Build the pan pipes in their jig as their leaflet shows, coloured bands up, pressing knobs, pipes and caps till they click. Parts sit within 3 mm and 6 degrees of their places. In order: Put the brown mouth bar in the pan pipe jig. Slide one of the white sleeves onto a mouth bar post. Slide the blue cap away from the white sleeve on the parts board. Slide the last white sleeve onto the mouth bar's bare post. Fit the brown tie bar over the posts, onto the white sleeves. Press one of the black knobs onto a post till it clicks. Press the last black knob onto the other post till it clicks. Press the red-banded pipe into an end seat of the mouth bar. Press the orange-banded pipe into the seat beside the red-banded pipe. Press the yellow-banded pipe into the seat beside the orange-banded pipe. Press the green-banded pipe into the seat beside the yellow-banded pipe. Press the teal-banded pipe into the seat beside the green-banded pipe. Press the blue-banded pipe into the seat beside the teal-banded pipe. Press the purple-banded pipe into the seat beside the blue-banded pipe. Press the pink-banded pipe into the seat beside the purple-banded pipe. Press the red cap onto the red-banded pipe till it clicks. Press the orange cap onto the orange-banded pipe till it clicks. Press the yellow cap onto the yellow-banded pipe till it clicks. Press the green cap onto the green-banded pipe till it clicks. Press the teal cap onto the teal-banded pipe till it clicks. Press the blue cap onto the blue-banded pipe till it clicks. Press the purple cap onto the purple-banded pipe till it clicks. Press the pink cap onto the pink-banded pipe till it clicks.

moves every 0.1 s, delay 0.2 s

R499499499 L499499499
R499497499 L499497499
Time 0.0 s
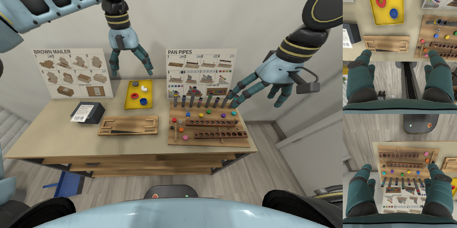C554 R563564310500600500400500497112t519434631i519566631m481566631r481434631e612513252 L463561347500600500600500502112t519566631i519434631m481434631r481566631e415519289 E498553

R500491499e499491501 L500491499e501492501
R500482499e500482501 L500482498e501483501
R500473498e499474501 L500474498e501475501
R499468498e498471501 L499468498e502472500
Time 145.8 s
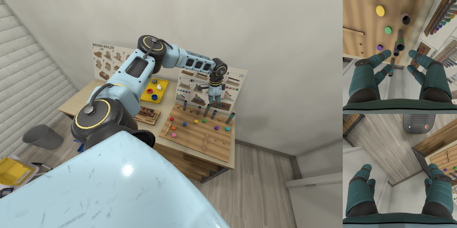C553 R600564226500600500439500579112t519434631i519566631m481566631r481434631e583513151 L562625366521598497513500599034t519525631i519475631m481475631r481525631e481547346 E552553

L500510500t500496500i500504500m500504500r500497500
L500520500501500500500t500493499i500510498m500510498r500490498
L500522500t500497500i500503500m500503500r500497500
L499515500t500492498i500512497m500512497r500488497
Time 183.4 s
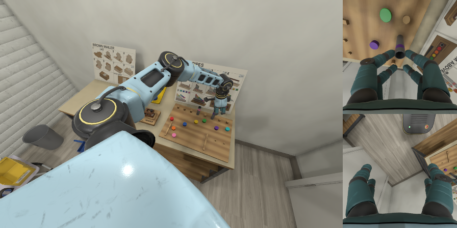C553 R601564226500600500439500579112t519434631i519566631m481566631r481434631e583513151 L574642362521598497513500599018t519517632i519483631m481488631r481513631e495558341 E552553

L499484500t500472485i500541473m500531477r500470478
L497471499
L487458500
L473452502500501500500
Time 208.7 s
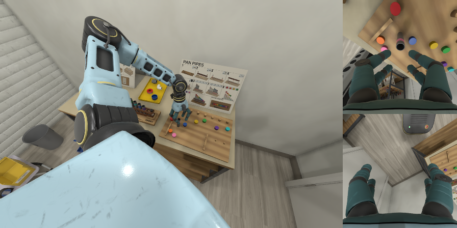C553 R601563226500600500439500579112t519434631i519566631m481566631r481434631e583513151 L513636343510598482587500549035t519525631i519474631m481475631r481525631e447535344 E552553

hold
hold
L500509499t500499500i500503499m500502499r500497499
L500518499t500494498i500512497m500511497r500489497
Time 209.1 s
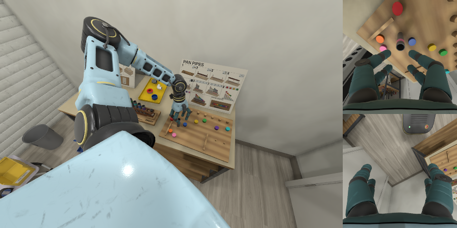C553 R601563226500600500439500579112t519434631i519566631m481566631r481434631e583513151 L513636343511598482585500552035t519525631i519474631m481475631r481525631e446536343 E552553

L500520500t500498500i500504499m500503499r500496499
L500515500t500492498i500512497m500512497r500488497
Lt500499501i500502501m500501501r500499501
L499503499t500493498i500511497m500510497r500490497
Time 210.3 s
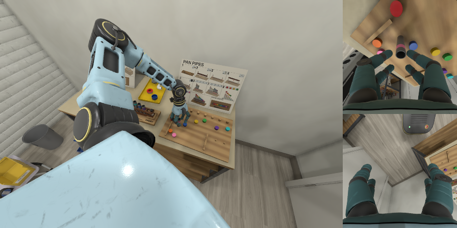C553 R601563226500600500439500579112t519434631i519566631m481566631r481434631e583513151 L513643344511598482585500552022t519519631i519481631m481481631r481518631e451537345 E552553

L500500500t500496499i500504499m500505499r500496499
Lt500491496i500515494m500513495r500487495
Lt500486493i500525488m500521489r500479489
L500498499t500485493i500526487m500520489r500479489
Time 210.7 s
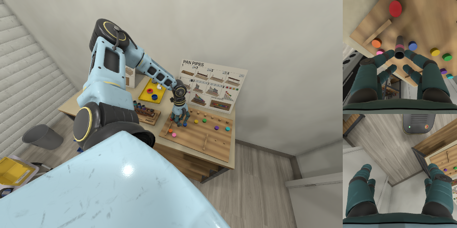C553 R601563226500600500439500579112t519434631i519566631m481566631r481434631e583513151 L513643344511598482585500552016t519515631i519483631m481488630r481512630e451537345 E552553

L500495499t500484493i500527487m500516492r500484492
L500484499
L497473500
L489460506500495500500
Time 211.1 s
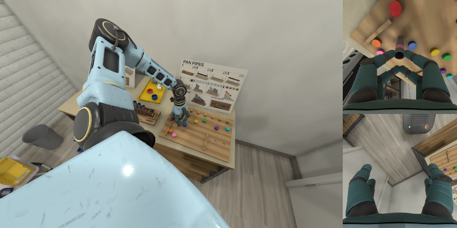C553 R601563226500600500439500579112t519434631i519566631m481566631r481434631e583513151 L513642344511598482585500552014t519515630i519484631m481494627r481505627e451537345 E552553

L479454511500490501500e458495483
L467456517499482501500e462479477
L455461523499475502500e472459471
L444468531498469502500e477453467
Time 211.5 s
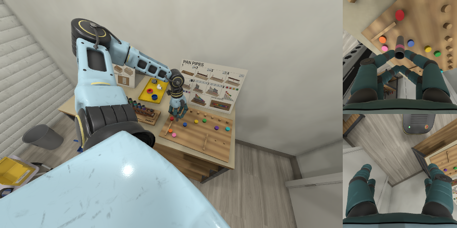C553 R601563226500600500439500579112t519434631i519566631m481566631r481434631e583513151 L509629347512598483581500559014t519515630i519484631m481495628r481505628e440536341 E552553

L436475536498465502500
L433483539498466502500
L432492539498470502500
L442500533499480502500
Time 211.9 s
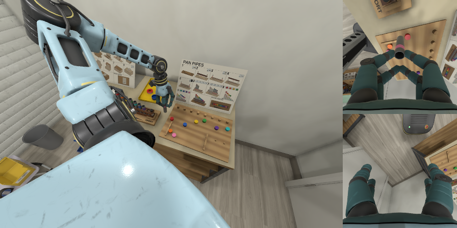C553 R601564226500600500439500579112t519434631i519566631m481566631r481434631e583513151 L487618360518598487550502587014t519515630i519484631m481495628r481505628e429520328 E552553

L457506524500489501500
L474509515
L487510507
L495509501500500501500
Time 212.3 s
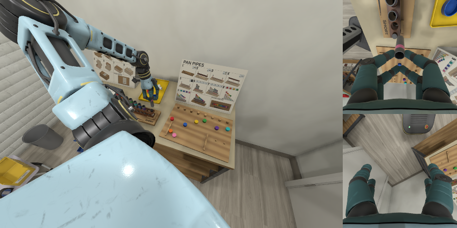C553 R601564226500600500439500579112t519434631i519566631m481566631r481434631e584513151 L472619369519598489533504594014t519515630i519484631m481495628r481505628e426520325 E552553

L498506499
L499503499
hold
hold
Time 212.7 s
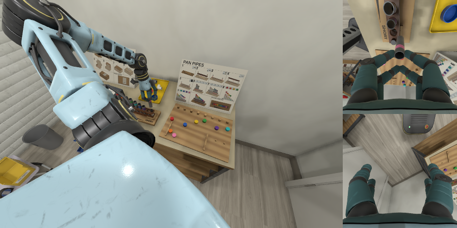C553 R601564226500600500439500579112t519434631i519566631m481566631r481434631e584513151 L470622370519598489533504594014t519515630i519484631m481495628r481505628e426521326 E552553

L499500497
L494503492501500500500
L488506487502500500500
L487506486
L490505488502500500500
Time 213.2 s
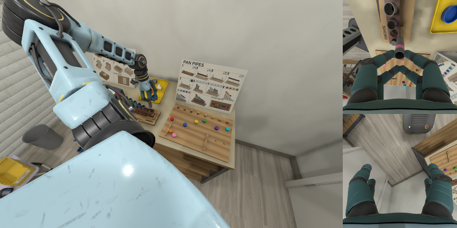C553 R601564226500600500439500579112t519434631i519566631m481566631r481434631e584513151 L470622369519598489533504594014t519515630i519484631m481495628r481505628e426521325 E552553

L494505492
L497507496
L499508498
L499509499
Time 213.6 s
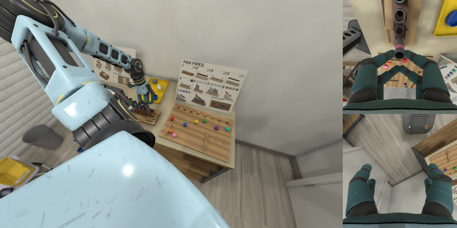C553 R601564226500600500439500579112t519434631i519566631m481566631r481434631e584513151 L466625366519598492533502594014t519515630i519484631m481495628r481505628e425519324 E552553

hold
hold
hold
hold
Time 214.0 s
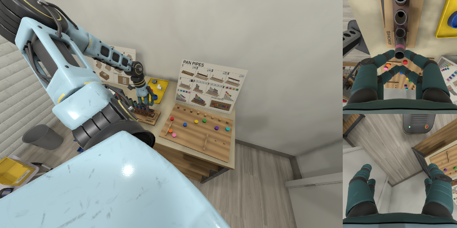C553 R601564226500600500439500579112t519434631i519566631m481566631r481434631e584513151 L466628365519598492533502594014t519515630i519484631m481495628r481505628e425520324 E552553

L500507499
L500514499
L500520499
L499521499i500527486
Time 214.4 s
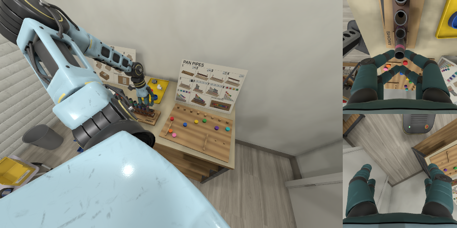C553 R601564226500600500439500579112t519434631i519566631m481566631r481434631e584513151 L466630365519598492533502594014t519515630i519484631m481495628r481505628e425521326 E552553

L500519499
L500515499
L500509499
L500505499
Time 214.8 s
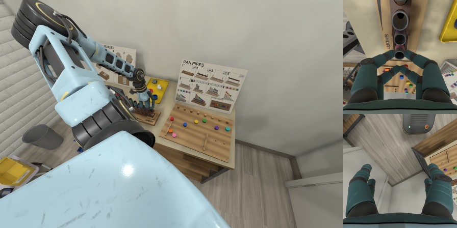C553 R601564226500600500439500579112t519434631i519566631m481566631r481434631e584513151 L466636365519598491533502594014t519515630i519484631m481495628r481505628e426525328 E552553

hold
L499500499
hold
hold
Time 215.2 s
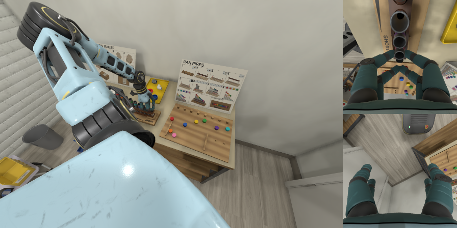C553 R601564226500600500439500579112t519434631i519566631m481566631r481434631e584513151 L466639365519598492533502594014t519515630i519484631m481495628r481505628e426527329 E552553

hold
L500500499t500477489i500537477m500525483r500475483
L500501499t500472484i500543469m500530476r500470476
Li500543468m500531475r500469475
hold
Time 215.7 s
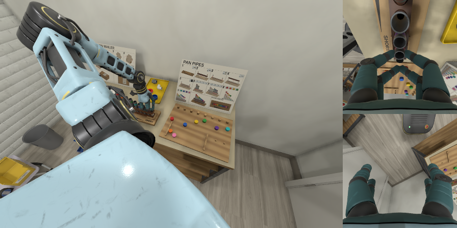C553 R601564226500600500439500579112t519434631i519566631m481566631r481434631e584513151 L466639366518598492533502594013t519514630i519485631m481495627r481505627e426527329 E552553

L500502499i500543468
L500504499
L500506499
L500508499
L500510499
L500511499
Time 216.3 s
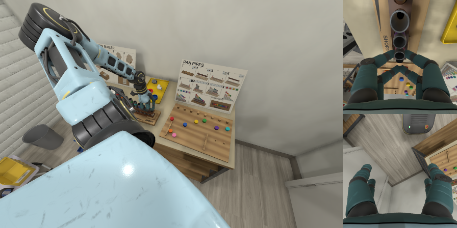C553 R601564226500600500439500579112t519434631i519566631m481566631r481434631e584513152 L466639366518598492533501594013t519514630i519485631m481495627r481505627e426528331 E552553

L500511499t500471484i500542470
hold
L500510499
hold
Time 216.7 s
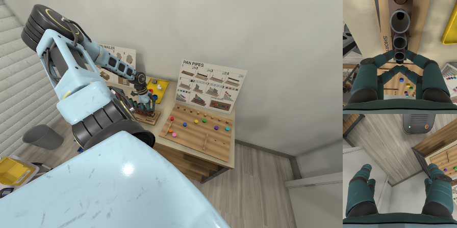C553 R601564226500600500439500579112t519434631i519566631m481566631r481434631e584513153 L466640367517598493533501594013t519514630i519485630m481495627r481505627e426528331 E552553

hold
L499506499t500485494i500524489m500517490r500483490
L499503499t500501500i500501500m500499500r500499500
L499501500t500502500i500498500m500498500r500502500
L499499499t500504500i500496500m500496500r500504500
L499498499t500510500i500490500m500487501r500514501
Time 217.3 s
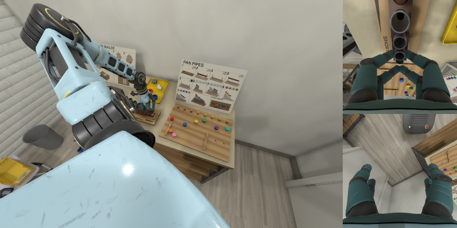C553 R601564226500600500439500579112t519434631i519566631m481566631r481434631e583513152 L466640366517598493533501594015t519515630i519484631m481494628r481505628e426528331 E552553

L499495498t500513501i500487500m500484502r500517502
L500488498t500508501i500491500m500484503r500516503
L501481498i500496500r500511502
L507480498500502500500m500494501
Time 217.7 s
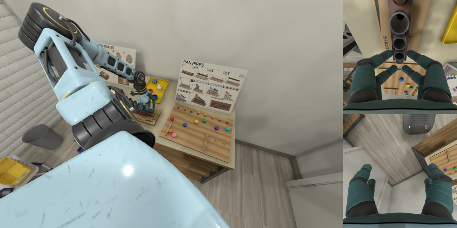C553 R601564226500600500439500579112t519434631i519566631m481566631r481434631e584513151 L466639365518598492533502594037t519526631i519474631m481481629r481519629e426526329 E552553

L516486496500504499500i500501500
L531498492499511499500m500498500r500502500
L545510489499519498500
L555522488499527497500m500499500
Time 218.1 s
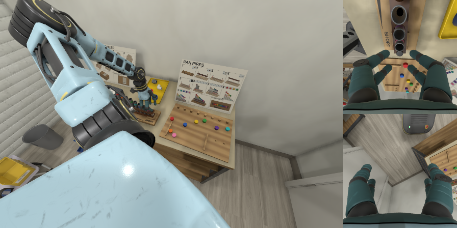C553 R601564226500600500439500579112t519434631i519566631m481566631r481434631e584513151 L468633365518598492535502594040t519527631i519472631m481474631r481526631e426523328 E552553

L559529487499531496500
L558532487499528496500
L552531488500523496500
L540525491501514497500
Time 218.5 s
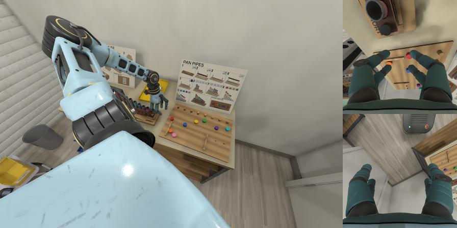C553 R601564226500600500439500579112t519434631i519566631m481566631r481434631e583513151 L486639361517597484560502580039t519527631i519472631m481473631r481527631e429536335 E552553

L527519493
L515511496
hold
hold
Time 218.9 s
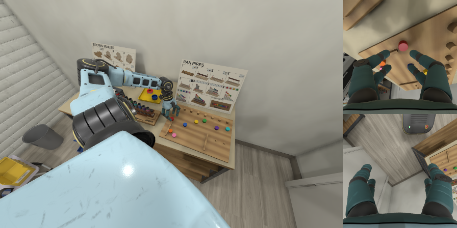C553 R601564226500600500439500579112t519434631i519566631m481566631r481434631e583513151 L501649357517597480576501565039t519527631i519472631m481473631r481527631e431562337 E552553

hold
hold
L500510499t500497500i500504500m500503500r500497500
L500519499t500494499i500510498m500510498r500491498
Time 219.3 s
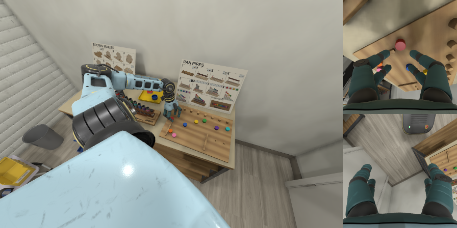C553 R601564226500600500439500579112t519434631i519566631m481566631r481434631e583513151 L503650357517597481576500565039t519527631i519472631m481473631r481527631e431565337 E552553

L500520499t500497500i500503500m500503500r500497500
L500515499500500500500t500492498i500511497m500512497r500488497
Lt500501501i500498501m500498501r500502501
Lm500497501
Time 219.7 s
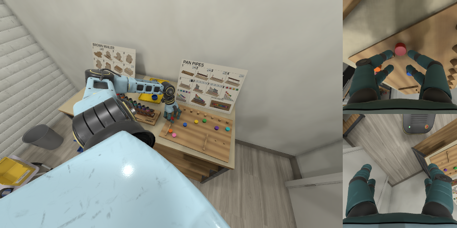C553 R601564226500600500439500579112t519434631i519566631m481566631r481434631e583513151 L503656357517597480576500565029t519523631i519478630m481478630r481522630e432569336 E552553

Li500495502
Li500497501
hold
L499500500t500494500i500505500m500505500r500496500
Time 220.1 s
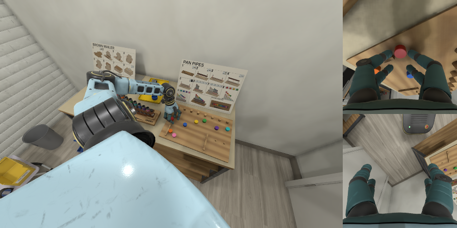C553 R601564226500600500439500579112t519434631i519566631m481566631r481434631e583513151 L503657357517597480576500565031t519524631i519477631m481477631r481523631e432570336 E552553

L500501499m500505500
L500502499t500494500i500505500m500505500r500495500
Lt500495500i500505500m500505500r500496500
Lt500499499i500500499m500504500r500496500
L500500499t500497499i500504499m500502500r500498500
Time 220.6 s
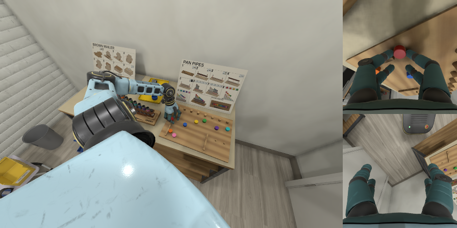C553 R601564226500600500439500579112t519434631i519566631m481566631r481434631e583513151 L503658357517597480576500565023t519519632i519480631m481481631r481520631e433571336 E552553

Lt500494498i500510497m500506498r500494498
L500498499t500490497i500515495m500511496r500489496
L499495499t500489496i500517494m500512495r500488495
L498486499t500489496i500517494m500510496r500490496
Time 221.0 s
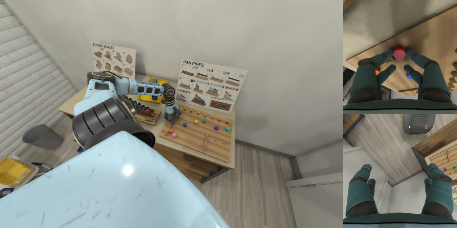C553 R601564226500600500439500579112t519434631i519566631m481566631r481434631e583513151 L503658357517597480576500565021t519518631i519480631m481484631r481516631e433571336 E552553

L494476501m500505498r500495498
L482464504500497500500
L468455508500494500500
L455451511499491500500e493409495
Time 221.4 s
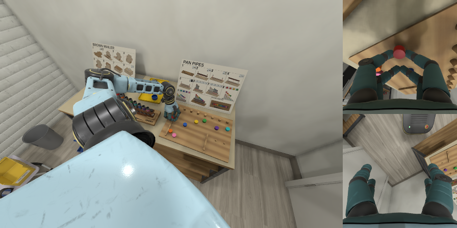C553 R601564226500600500439500579112t519434631i519566631m481566631r481434631e583513151 L502652357517597481576500565020t519516631i519481631m481494627r481507627e430562337 E552553

L446452514499489500500
L440455516499486500500
L437458517500484500500
L435461518500483500500
